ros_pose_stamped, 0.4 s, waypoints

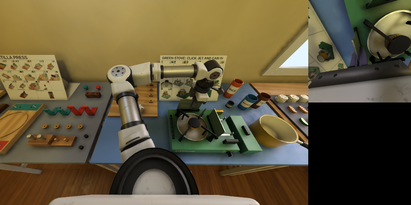R 616 -219 110, 0 6 -100, -100 1 0, 2. Base. Head 0 50. Camera 247 0 569, 64 0 -77, 0 -100 0
pose: {position: {x: 0.6161, y: -0.2190, z: 0.1100}, orientation: {x: -0.704, y: 0.710, z: 0.021, w: 0.021}}
gripper: {position: 0.0025}
base: {forward: 0.0000, left: 0.0000, turn_left: 0.000}
head: {pan: 0.001, tilt: 0.872}

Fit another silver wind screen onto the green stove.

pose: {position: {x: 0.6156, y: -0.2191, z: 0.1058}, orientation: {x: -0.707, y: 0.707, z: 0.018, w: 0.024}}
gripper: {position: 0.0005}
base: {forward: -0.0001, left: 0.0000, turn_left: 0.000}
